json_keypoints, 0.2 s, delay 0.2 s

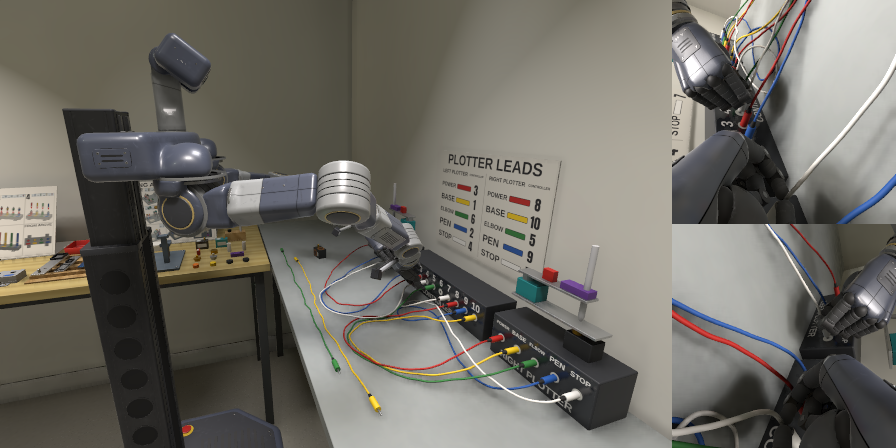R 648 -107 41, 56 -3 -83, 0 100 -4, 0, tips 17 36 106, 19 52 108, 7 43 73, -10 40 65, -21 39 58. L 649 82 42, 51 3 -86, 0 100 3, 0, tips 18 -37 106, 19 -53 108, 6 -43 72, -10 -40 64, -21 -39 58. Base. Camera 154 -912 486, 29 92 -27, 95 -30 -1
{"right": {"points": [581.1, -103.7, 140.4, 648.4, -117.0, 41.4, 648.3, -97.1, 40.7], "thumb": [17.4, 36.3, 106.0], "index": [19.2, 52.0, 107.8], "middle": [6.6, 43.5, 72.9], "ring": [-9.7, 40.5, 64.7], "little": [-21.5, 39.1, 58.2]}, "left": {"points": [587.9, 78.9, 145.1, 649.4, 92.1, 42.4, 649.4, 72.1, 41.8], "thumb": [17.7, -37.2, 106.4], "index": [19.1, -53.3, 108.3], "middle": [6.3, -43.2, 72.0], "ring": [-10.0, -40.2, 64.1], "little": [-21.5, -39.1, 57.7]}, "base": [0.0, 0.0, 0.000]}

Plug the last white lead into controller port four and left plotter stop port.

{"right": {"points": [588.7, -104.8, 141.5, 656.0, -118.1, 42.5, 656.0, -98.1, 41.9], "thumb": [18.8, 48.1, 99.8], "index": [21.4, 41.5, 100.7], "middle": [6.6, 43.5, 68.8], "ring": [-9.7, 40.3, 60.6], "little": [-20.6, 39.7, 54.3]}, "left": {"points": [594.3, 79.1, 145.7, 655.9, 92.5, 43.0, 655.9, 72.1, 42.4], "thumb": [18.7, -48.0, 100.3], "index": [21.1, -41.8, 101.4], "middle": [6.3, -43.2, 68.2], "ring": [-9.9, -40.1, 59.8], "little": [-20.3, -40.1, 54.2]}}
